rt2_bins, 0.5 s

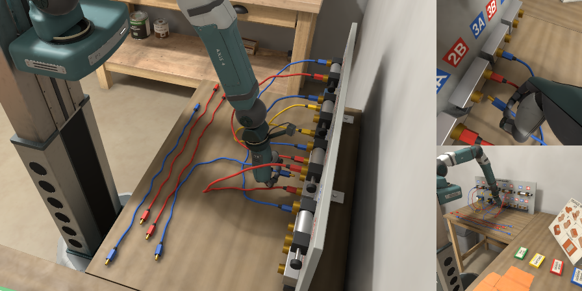R 645 -21 58, 40 55 -73, -9 -77 -63, 0, tips 18 35 107, 19 50 108, 6 45 62. Base. Camera 694 -741 874, -21 67 -71, 95 30 0

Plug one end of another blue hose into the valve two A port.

0 132 127 124 120 138 162 255 128 128 128 128 128 128 128 128 128 128 128 128
